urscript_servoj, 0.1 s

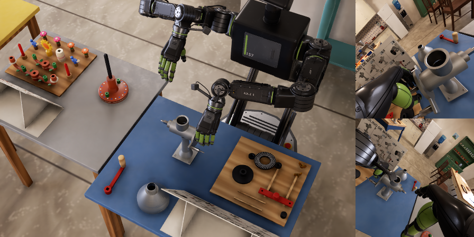R joints 119 59 -77 118 -90 98 -122, 412 -233 1144, 0 0 -100, 100 0 0, 96, tips 15 -12 123, 21 106 124, 4 106 125, -13 107 122, -28 104 102. L joints 103 10 -96 87 66 -79 80, 545 -40 976, -1 0 -100, -100 0 1, 25, tips 14 -29 124, 22 -69 126, 3 -69 125, -13 -63 122, -29 -66 109. Torso joints 357. Base. Camera 1481 428 2475, -51 -32 -80, -49 87 -3
servoj([2.0807, 1.0360, -1.3359, 2.0577, -1.5776, 1.7073, -2.1273]) # right
rq_move(0) # right
set_thumb([0.015, -0.012, 0.123]) # right
set_index([0.021, 0.106, 0.124]) # right
set_middle([0.004, 0.106, 0.125]) # right
set_ring([-0.013, 0.107, 0.122]) # right
set_little([-0.028, 0.104, 0.102]) # right
servoj([1.7916, 0.1730, -1.6722, 1.5122, 1.1594, -1.3871, 1.3991]) # left
rq_move(189) # left
set_thumb([0.014, -0.029, 0.124]) # left
set_index([0.022, -0.069, 0.126]) # left
set_middle([0.003, -0.069, 0.125]) # left
set_ring([-0.013, -0.063, 0.122]) # left
set_little([-0.029, -0.066, 0.109]) # left
set_torso([0.357])
set_base([0.000, 0.000, 0.0000])

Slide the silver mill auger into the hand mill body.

servoj([2.0801, 1.0347, -1.3365, 2.0566, -1.5783, 1.7070, -2.1274]) # right
servoj([1.7910, 0.1737, -1.6725, 1.5108, 1.1592, -1.3863, 1.3983]) # left
rq_move(43) # left
set_thumb([0.015, 0.005, 0.125]) # left
set_index([0.021, -0.098, 0.126]) # left
set_middle([0.004, -0.098, 0.126]) # left
set_ring([-0.012, -0.100, 0.121]) # left
set_little([-0.029, -0.095, 0.107]) # left
set_base([0.000, 0.000, 0.0002])
